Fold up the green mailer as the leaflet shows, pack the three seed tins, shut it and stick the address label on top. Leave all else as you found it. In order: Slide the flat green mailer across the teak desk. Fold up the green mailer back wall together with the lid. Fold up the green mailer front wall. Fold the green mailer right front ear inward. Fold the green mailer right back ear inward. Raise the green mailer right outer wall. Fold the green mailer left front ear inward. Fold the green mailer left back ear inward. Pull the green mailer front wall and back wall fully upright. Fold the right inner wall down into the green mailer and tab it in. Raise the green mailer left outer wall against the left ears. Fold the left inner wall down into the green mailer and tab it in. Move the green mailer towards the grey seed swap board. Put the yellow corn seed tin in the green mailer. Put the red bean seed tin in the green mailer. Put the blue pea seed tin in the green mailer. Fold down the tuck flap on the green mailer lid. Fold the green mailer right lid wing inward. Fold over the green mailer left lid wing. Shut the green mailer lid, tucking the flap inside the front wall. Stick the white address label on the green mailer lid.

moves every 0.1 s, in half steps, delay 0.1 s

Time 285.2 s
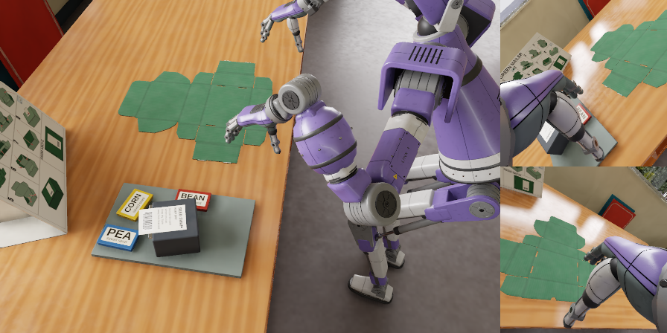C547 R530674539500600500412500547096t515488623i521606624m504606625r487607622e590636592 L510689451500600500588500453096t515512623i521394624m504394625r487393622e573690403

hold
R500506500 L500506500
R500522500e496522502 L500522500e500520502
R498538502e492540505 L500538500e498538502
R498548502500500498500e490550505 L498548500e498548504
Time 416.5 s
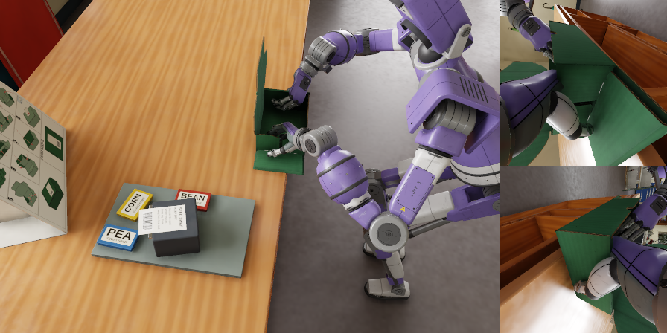C547 R533739549429568520497526403003t517536624i520555625m504552624r488548620e615718613 L525739496429570509487500401034t513479624i521429625m504430625r488430621e595733415

L502494498t505505500
L502490500t503500500i500501500
L500488500t501497500
L498488502t498493500
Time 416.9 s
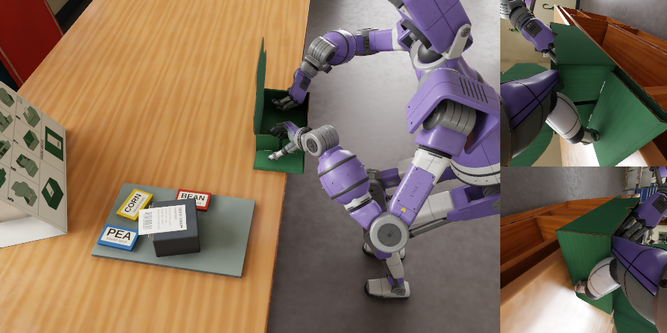C547 R533739549429568520497526403003t517536624i520555625m504552624r488548621e615718613 L525738495428569509487500401046t518489625i521427625m504428625r488427621e595733415

L500482502500502498500t497491500
L502470502499502490500t498491500
L502460500499500486500t499493500
L504456500499500482500
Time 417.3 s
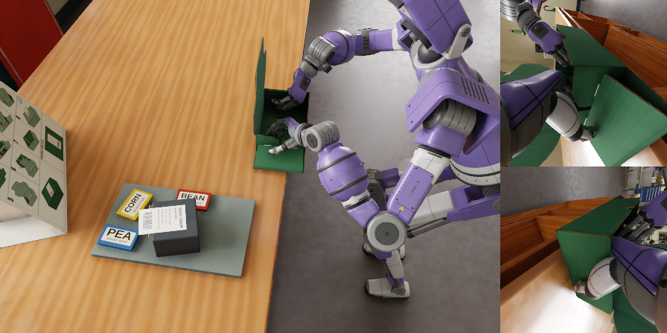C547 R533739549429568520497526403003t517536624i520555625m504552624r488548620e615718613 L526733496430571510486500401038t515481625i521428625m504428625r488427621e592731415

L512452497498500478500t500497499
L523444492496500474500t500499499
L535436487496500470500t500501500e451464510
L547428482495500464500t500502500
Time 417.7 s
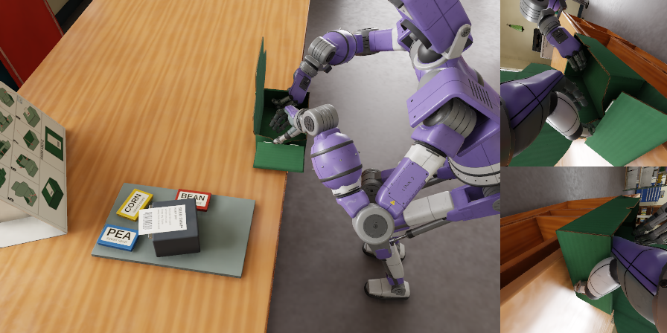C547 R533739549429568520497526403003t517536624i520555625m504552624r488548620e615718613 L529723495442581508486500401033t515476624i521428625m504428625r488427621e582725416

L537448485496500472500
L517476493t500501500
L504496500500500496500
L500502500
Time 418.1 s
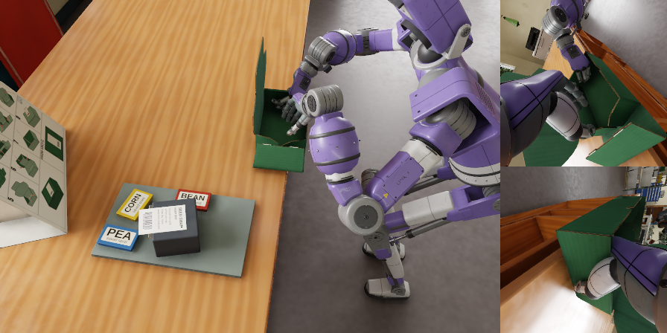C547 R533739549429568520497526403003t517536624i520555625m504552624r488548620e615718613 L537712491457590506486500401035t515478624i521428625m504428625r488427621e574718418

L498502500
Rt500535483i499474486m501492496r500497498
L498502502502498498500t500504500i500497500m500496500r500496500
L497506508505494490500t500509500i500491500m500491500r500491500
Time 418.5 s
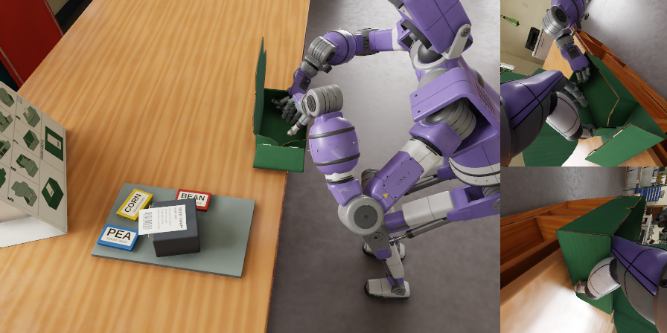C547 R533739549429568520497526403003t517536624i520555625m505552624r488548620e615718613 L537712491458591506486500401036t515479624i521428625m504428625r488427621e574718418

L497510514506490479500t500512500i500488500m500488500r500488500
L495510516508488477500
L495512516508488477500t500505500
L495512514508488477500
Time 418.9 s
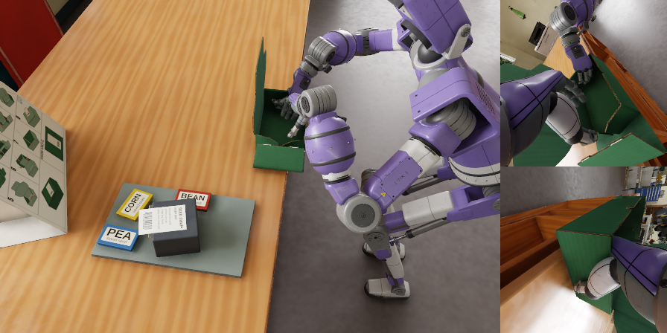C547 R533739549429568520497525403003t517536625i521555625m505552624r488548620e615718613 L537714494471595509495507400059t515490624i521416625m504416625r488415621e573720421

L497514514508488479500
L499524510505492488500
L498534502502498496500
L496538498
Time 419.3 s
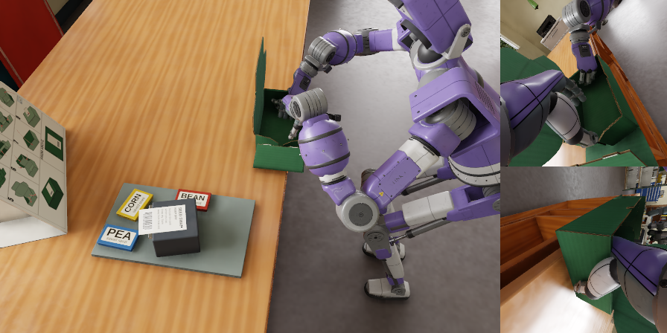C547 R533739549429568520497525403003t517536625i521555625m505552624r488548620e615718613 L537719497482598511502512401061t515491624i521415625m504415625r488414621e575723422

L498538498
L498536500
L498534500
L498532502
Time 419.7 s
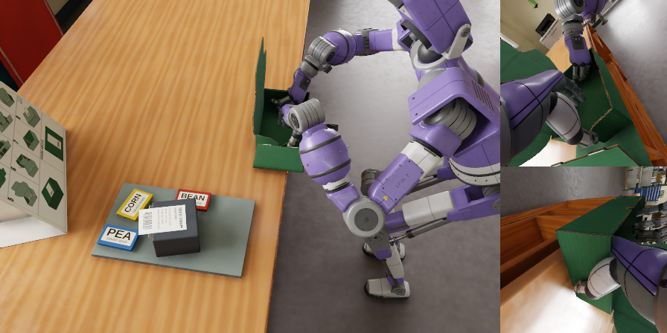C547 R533739549429568520497525403003t517536625i521555625m505552624r488548620e615718613 L537726497483598511502512401061t515491624i521415625m504415625r488414621e579725421

L498528504502500500500
L497514514508506495500
L496502524513512493500
L498494530519516490500
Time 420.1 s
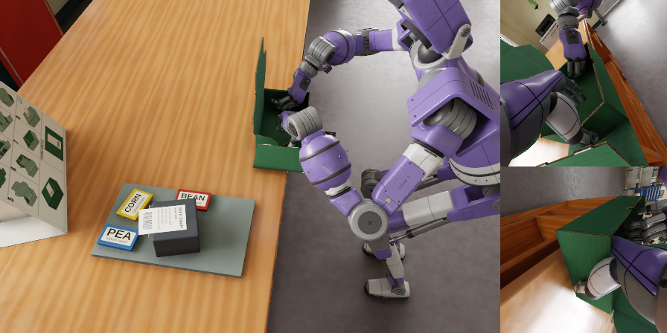C547 R533739549429568520497525403003t517536625i521555625m505552624r488548620e615718613 L537731499485598516500516401061t515492624i521415625m504415625r488414621e581728422

L502492530521518486500
L504494528519516484500
L508496529513512487500
L512498529507508487500
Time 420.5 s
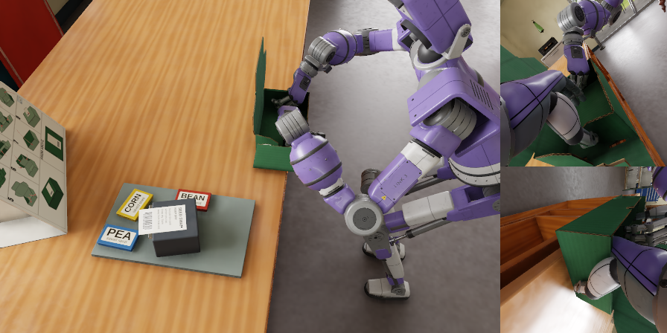C547 R533739549429568520497525403003t517536625i521555625m505552624r488548620e615718613 L538730505496596529491529405062t515492624i521415625m504415625r488414621e580730427

L516500529503506488500
L518502527499502488500
L522502524493498489500
L526504522491496489500
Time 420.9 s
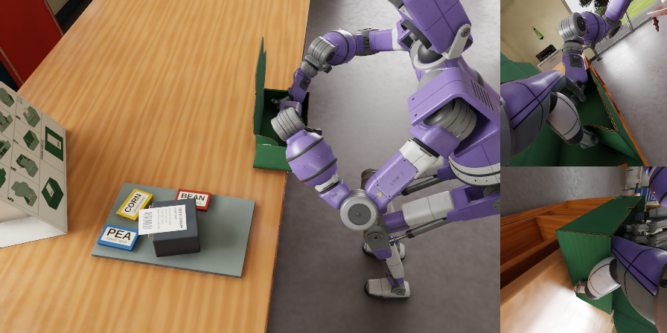C547 R533739549429568520497525403003t517536625i521555625m505552624r488548620e615718613 L542730512507595531490532406062t515492624i521415625m504415625r488414621e577730432

L524504518491496489500
L515502509t501498500e499506512
Le503506508
Ri499473485
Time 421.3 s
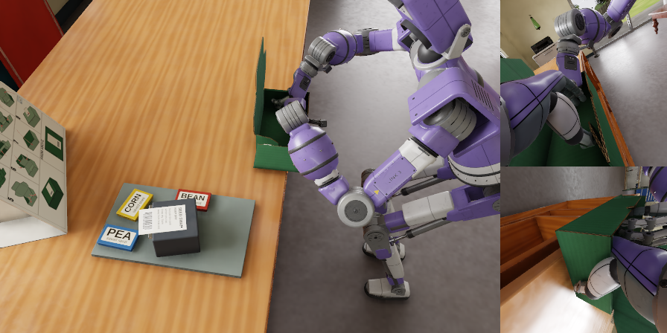C547 R533739549429568520497525403003t517536625i521555625m505552624r488548620e615718613 L546730514512596526494527404062t514492624i521415625m504415625r488414621e577731434

Lt501499501
hold
hold
Lt502499500
hold
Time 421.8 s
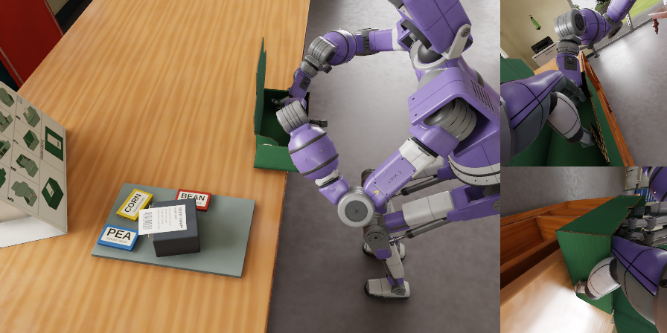C547 R533739549429568520497525403003t517536625i520555625m505552624r488548620e615718613 L546730514512596527494527404061t515491625i521415625m504415625r488414621e577731434

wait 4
L500502502
Lt500500499
L502500502
hold
hold
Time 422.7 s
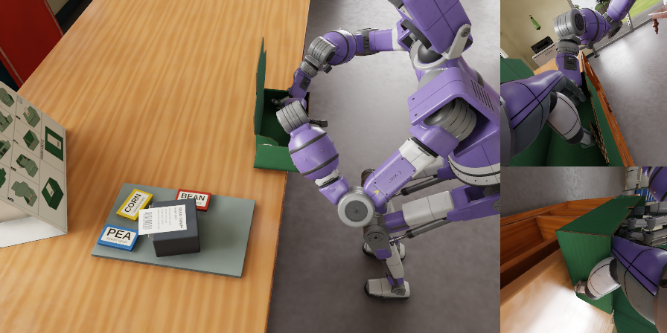C547 R533739549429568520497525403003t517536625i520555625m505552624r488548620e615718613 L547730514512596527494527404061t515492624i521415625m504415625r488414621e577731434

L496500498
L481498487507502508500
L464496473511504515500t501500501
L463498463508500519500
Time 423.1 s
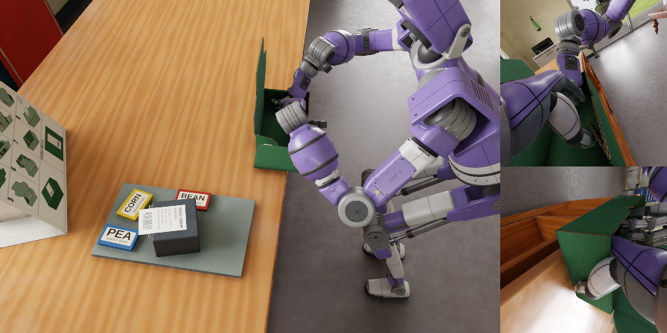C547 R533739549429568520497525403003t517536624i520555625m505552624r488548620e615718613 L545730513510595528492529405061t515491624i521415625m504415625r488414621e578731433

L471500458500494520500
L481504459487488519500t499500500
L489506463479482518500
L495508462475480516500
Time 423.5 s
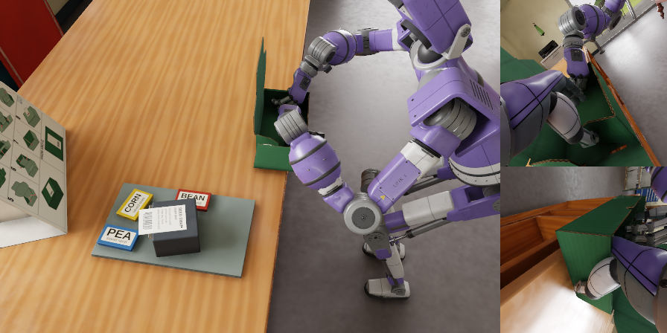C547 R533739549429568520497525403003t517536625i520555625m505552624r488548620e615718613 L538730504493596526493526404061t515492625i521415625m504415625r488414621e580729425

L495508462475482516500
L478506476483502517500
L459506493491524517500t501500500
L448504506493532517500
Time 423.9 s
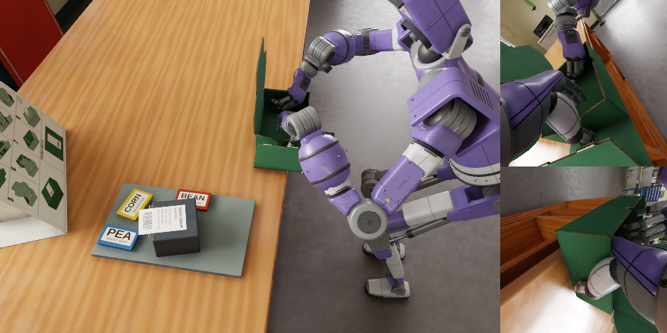C547 R533739549429568520497526403003t517536625i520555625m505552624r488548620e615718613 L533732497479597511495511401062t515492625i521415625m504415625r488414621e579726422

L453504512493530515500
L471502508497520510500
hold
hold
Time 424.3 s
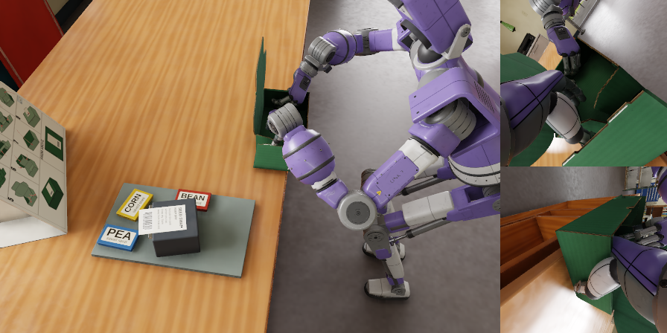C547 R533739549430568520497526403003t517536625i520555625m505552624r488548620e615718613 L525732498473595513476506403061t515492625i521415625m504415625r488414621e574724425

hold
L505496512514498495500
L512492523527498492500
Rm500491495r501497499 L510490527533498491500
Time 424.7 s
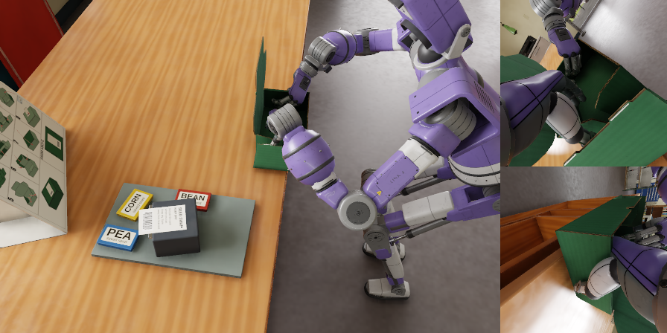C547 R533739549429568520497526403003t517536625i520555625m505552624r488548620e615718613 L526731500475595519477514404062t515492625i521415625m504415625r488414621e576726426

L506490526536500495500
L502494526534504503500
L501496532529506512500t500499500
L497498536519514515500
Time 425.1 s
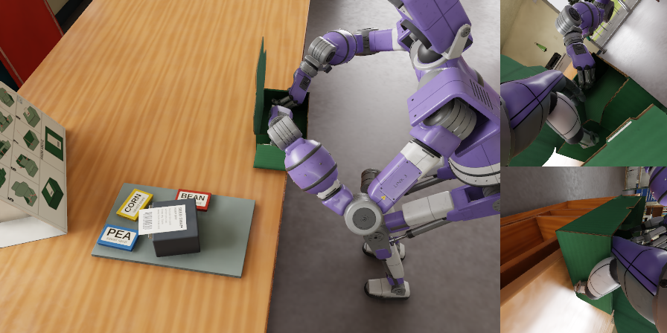C547 R533739549429568520497526403003t517536625i520555625m505552624r488548621e615718613 L528729506477588541476535410062t515492625i521415625m504415625r488414621e580731427

L489502537509520517500
L481504534503524518500
L476504528499524514500t499499500
L483502517497516508500
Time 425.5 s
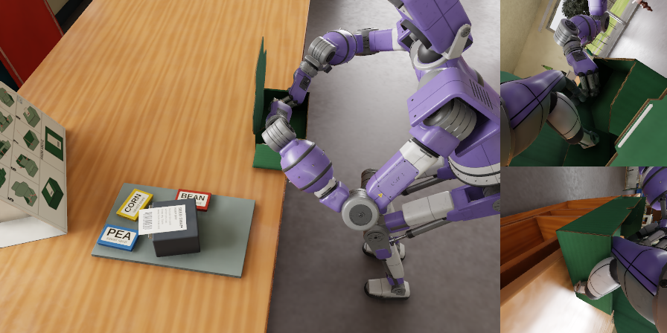C547 R533739549430568521497526403003t517536625i519555625m505552624r488548620e615718613 L525729515473580553457540419062t516492625i521415625m504415625r488414621e577731435

hold
Lt499499500
hold
hold
Lt498499499
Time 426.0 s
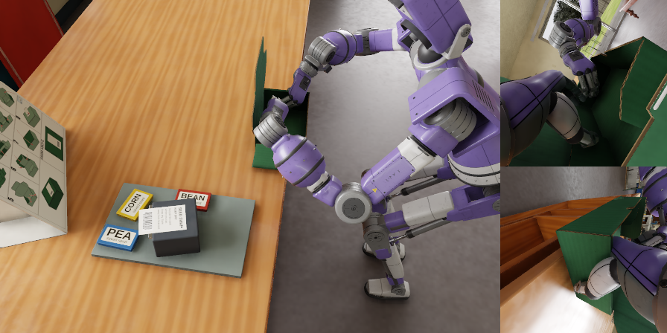C547 R533739549430568521497526403003t517536625i519555625m505552624r488548620e615718613 L524729516474581553453537420060t515491624i521415625m504415625r488414621e575730436

hold
hold
Lt499500500
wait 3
Lt499501501
hold
hold
L502502498500498500500
L511500487503486492500
L520498472503476484500t500501499
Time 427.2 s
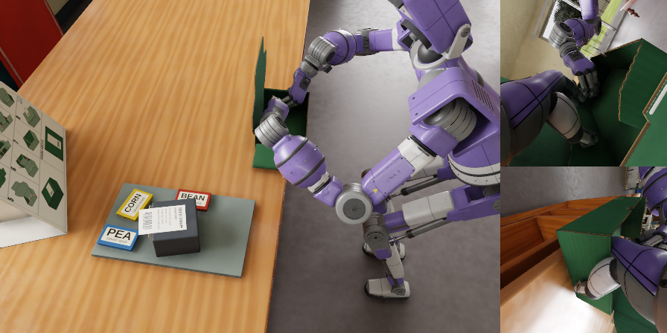C547 R533739549430568520497526403003t517536625i519555625m505552624r488548620e615718613 L525729515474581553457539419061t515491625i521415625m504415625r488414621e577732434

L519498462494476480500
L513500461486480481500
L503504466477486488500
L499506468469492492500
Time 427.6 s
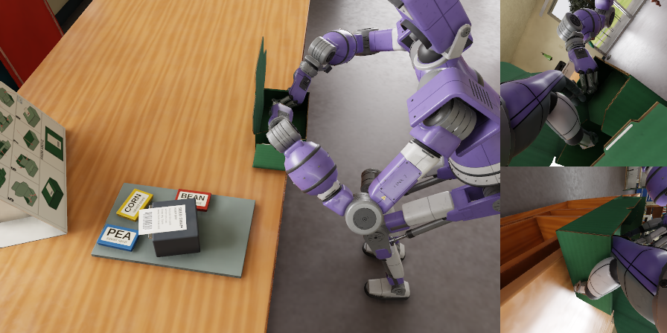C547 R533739549430568520497526403003t517536625i519555625m505552624r488548620e615718613 L528730506476588540475535410062t515492624i521415625m504415625r488414621e580731427

L496502472468496499500
L494496478472498500500
L495474488482500501500
L498450496494500498500
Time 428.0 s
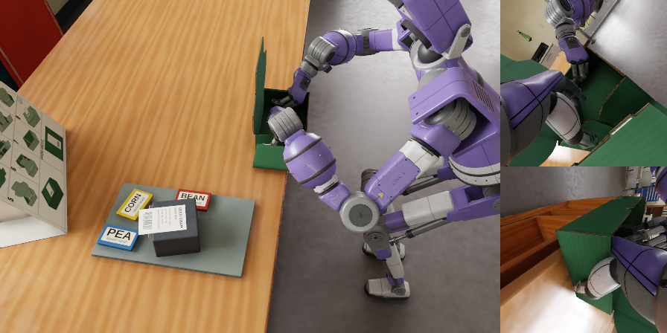C547 R533739549430568520497526403003t517536625i519555625m505552624r488548620e615718613 L527729501476594523478517404062t515492624i521415625m504415625r488414621e576726425

L500444494505496486500
L499452490512494473500
L501460486514494469500
L504464480518492473500
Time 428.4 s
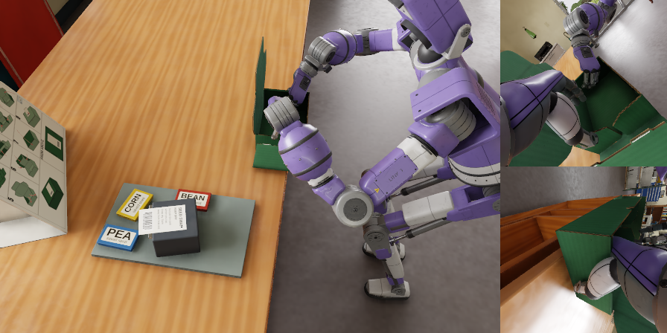C547 R533739549430568520497526403003t517536625i519555625m505552624r488548620e615718613 L527718499488596526483524404062t515492624i521415625m504415625r488414621e571720426

L509474467524490478500
L515486457529488486500e544530474
L518494450531488491500
L518502448534488495500
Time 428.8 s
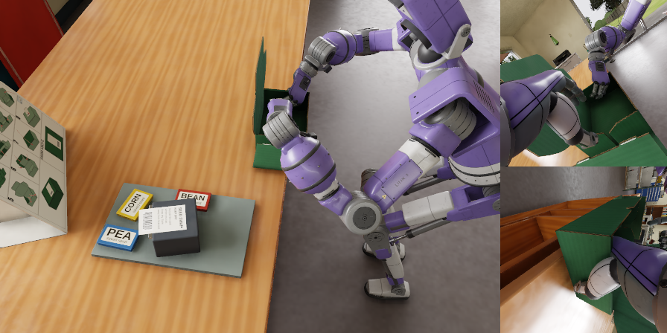C547 R533739549430568520497526403003t517536625i519555625m505552624r488548620e615718613 L530713492498590543495543410062t515492624i521415625m504415625r488414621e575723422

L518506448534488497500
L520510450532488499500
L520512452532488501500
L519514456532488501500
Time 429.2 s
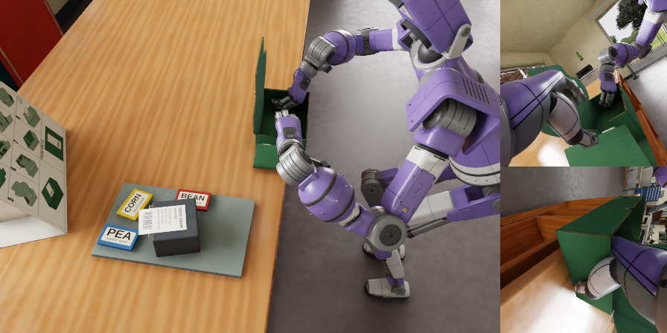C547 R533739549429568520497526403003t517536625i519555625m505552624r488548621e615718613 L535714480493574567504567426062t515492624i521415625m504415625r488414621e595734417

L517518461532490501500
L517522465534492501500
L516526471534492503500
L516530473535494505500
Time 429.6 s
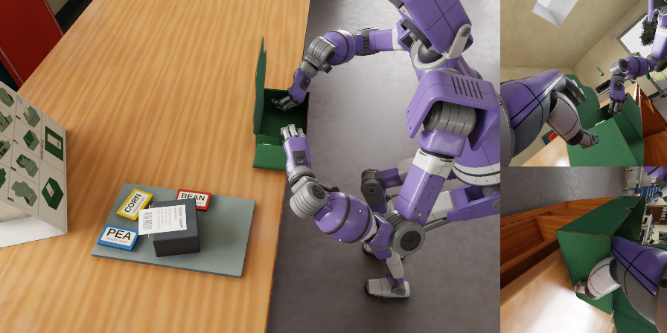C547 R533739549429568520497526403003t517536625i519555625m505552624r488548621e615718613 L538716473487557581508582444062t515492624i521415625m504415625r488414621e606741420

L514534479533494505500
L513536483535494505500
L513538487535496505500
L511540489533498507500
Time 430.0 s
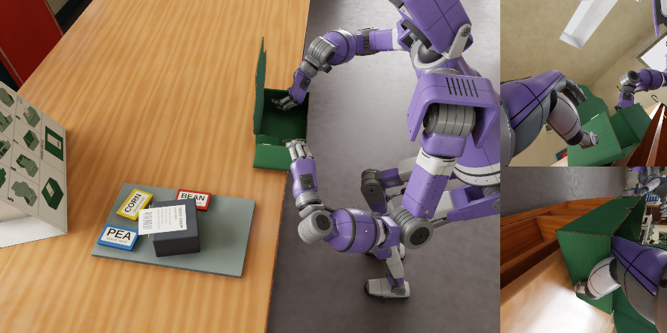C547 R533739549429568520497526403003t517536625i519555625m505552624r488548621e615718613 L542724469481530594506596471062t515492624i521415625m504415625r488414621e618749432

L511540491533498507500
L510540495531498506500e512510527
L504546502522498504500e507504509
L499548508514500503500e499502508
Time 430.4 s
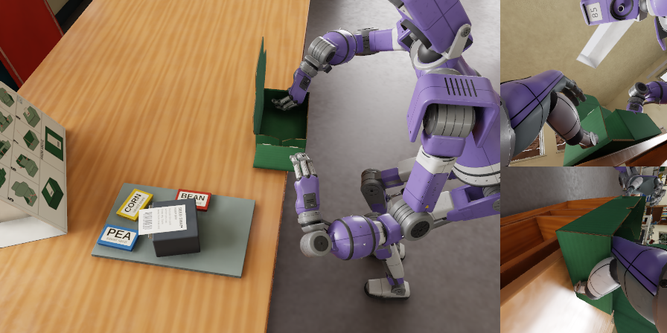C547 R533739549430568520497526403003t517536625i519555625m505552624r488548621e615718613 L544732467478507597502600494062t515492624i521415625m504415625r488414621e620751438

L499530508508500501500
hold
hold
hold
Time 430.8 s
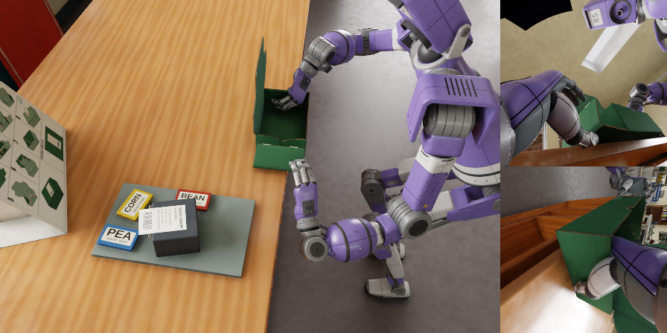C547 R533739549429568520497526403003t517536625i519555625m505552624r488548621e615718613 L544736468477503597501600498062t515492624i521415625m504415625r488414621e620752440

L497500516
L495500533
L495496535
L496490528498502498500
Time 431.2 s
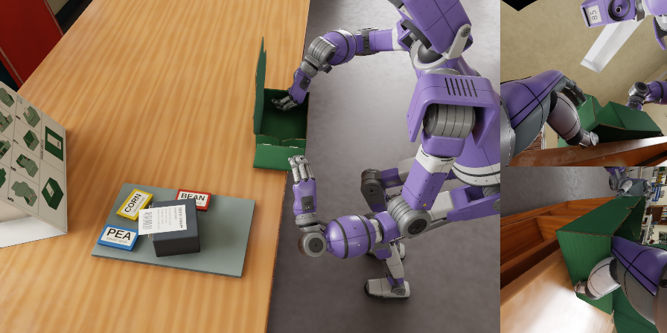C547 R533739549429568520497526403003t517536625i519555625m505552624r488548621e615718613 L543735474478503597501600497062t515492624i521415625m504415625r488414621e620752443

L496484520490504497500e503496484
L495480516482504495500e501492466
L495476514476506496500
L495476516472506496500t501499501
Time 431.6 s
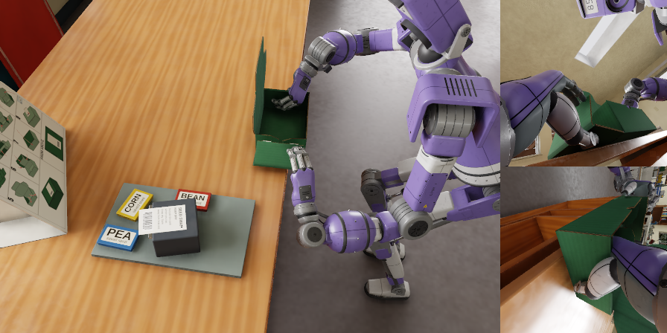C547 R533739549429568520497526403003t517536625i519555625m505552624r488548620e615718613 L542732478482516597503599484063t514493624i521415625m504415625r488414621e620751437

Ri500473485m500492496r500498499 L493478519471506494500
L494478521471508494500t501498501
L492480521472508496500t501497500
L490482523472508496500t500498500i500501500m500501500r500502500
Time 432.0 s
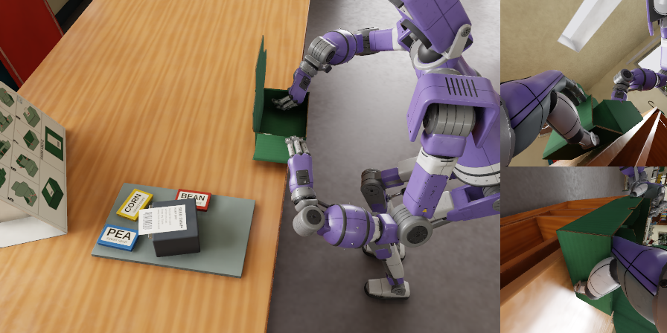C547 R533739550429568520497525403003t517536625i520555625m504551624r488547620e615718613 L541728481487535593505594465064t515494625i521415625m504415625r488414621e617749431

L490486523474508496500t500493500i500505500m500502500r500506500
L490486523474508498500t500486500i500508500m501504500r500506500
L491492515484504499500t501484499i500508500m501504499
Lt500488499m500504499r500502500
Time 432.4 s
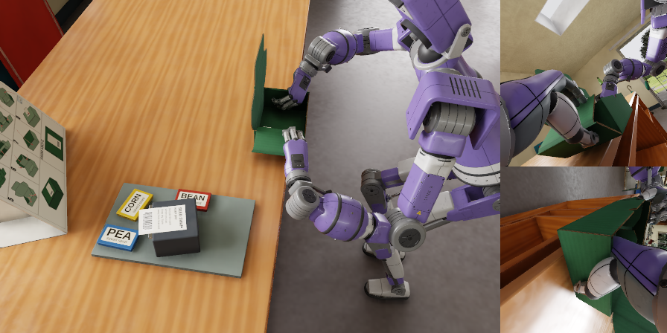C547 R533739550429568520497525403003t517535625i520555625m504551624r488547620e615718613 L539726486493554584504584446051t516487625i521422625m504419625r488420621e608744424

Li500504500m500505500r500506500
Lt499497500r500507500
Lt499499500i500501500
hold
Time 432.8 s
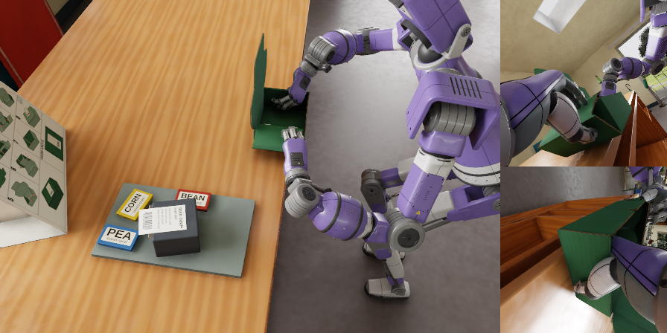C547 R533739550429568520497525403003t518535625i520555625m504551624r488547620e615718613 L539726486493554584504584447046t516485624i521425625m504423625r488427621e609744424

L496498506496502498500t500499500r499500500
L489494517486508499500t500499500r500499500
L484490523480512500500t500499500i500499500m500498500r500497500
L482490527478512500500t500499500i500498500m500497500r501497500
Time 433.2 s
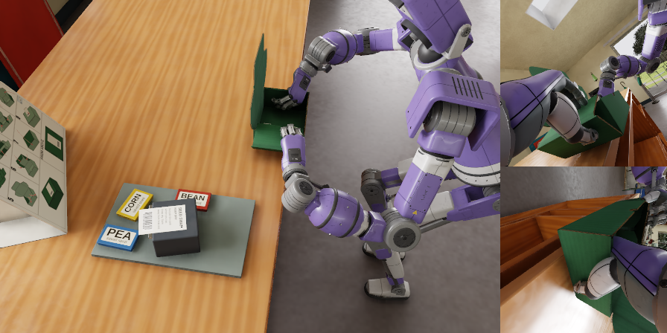C547 R533739550429568520497525403003t518535625i520555625m504551624r488547620e615718613 L538725488497559580502580441048t516488624i521425625m504424625r487427621e605743423

L484492529478510500500t499500500i500497500m500497500r500496500
L484492529478510500500t499500500i500497500m500497500r500497500
L486494527480512502500t499505500i500490500m500492500r500489500
L484496529482512501500t498504500r500490500
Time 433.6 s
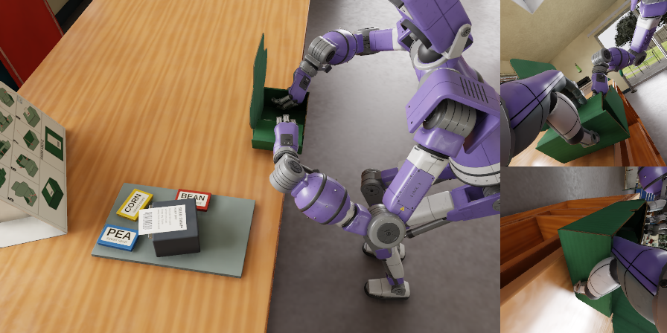C547 R533739550429568520496525403003t518535625i520555625m504551624r488547620e615718613 L535724494504573568496568427060t517494624i521419625m504418625r488420622e591736423

Rt499536482m500494496r500499500 L484498529482512501500t498502500
L486500529482512501500t497499500
L490500523486508501500t497496500r500499500
Rm501495497r500500501 Lt497494500
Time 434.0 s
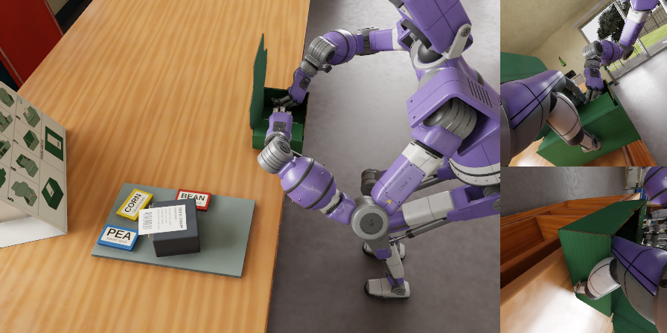C547 R533739550430568521496525403003t517535625i520555625m504551623r488546620e615718613 L533724499509581558489559420072t516500624i521413625m504413625r488413621e583732425

Lt497493500
Lt497493500
Rt498536482r500502500 Lt497493500
Lt497493500
